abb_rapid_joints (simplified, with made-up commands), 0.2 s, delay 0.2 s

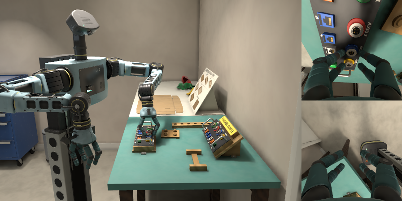R joints 102 93 -107 122 87 -87 -145, 364 -390 111, 0 0 -100, -99 11 0, 38, tips 18 -27 131, 19 27 131, -19 26 131, -19 -26 131. L joints 82 44 -99 123 -111 64 115, 402 56 60, 17 -27 -95, 84 54 0, 29, tips 18 23 131, 19 -23 131, -19 -23 131, -19 23 131. Torso joints 719. Base. Camera 951 -1045 561, -42 87 -26, 90 43 -3
T_ROB_R: MoveAbsJ [102.3,93.4,-106.7,122.1,87.0,-86.5,-144.8], v10, fine, tool0;
T_ROB_R: g_MoveTo 37.7;
T_ROB_R: Set_thumb [18.3,-26.9,130.7];
T_ROB_R: Set_index [18.6,27.0,131.1];
T_ROB_R: Set_middle [-18.6,26.3,130.7];
T_ROB_R: Set_ring [-18.6,-26.5,130.7];
T_ROB_L: MoveAbsJ [81.6,43.9,-98.6,122.7,-111.2,64.2,115.5], v10, fine, tool0;
T_ROB_L: g_MoveTo 29.4;
T_ROB_L: Set_thumb [18.3,22.6,130.7];
T_ROB_L: Set_index [18.6,-22.9,131.2];
T_ROB_L: Set_middle [-18.6,-23.2,131.0];
T_ROB_L: Set_ring [-18.6,22.8,130.9];
Set_torso [719.4];
Set_base [0.0,0.0,0.0];

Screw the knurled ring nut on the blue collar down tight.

T_ROB_R: MoveAbsJ [102.2,93.3,-106.7,122.1,86.9,-86.4,-144.7], v10, fine, tool0;
T_ROB_R: g_MoveTo 37.8;
T_ROB_R: Set_index [18.6,27.6,131.1];
T_ROB_R: Set_middle [-18.6,26.6,130.8];
T_ROB_R: Set_ring [-18.6,-26.3,130.8];
T_ROB_L: MoveAbsJ [78.2,36.8,-96.7,124.0,-124.8,81.2,172.8], v150, fine, tool0;
T_ROB_L: Set_index [18.6,-22.9,131.1];
T_ROB_L: Set_middle [-18.6,-22.7,131.0];
Set_base [-0.1,0.0,0.0];
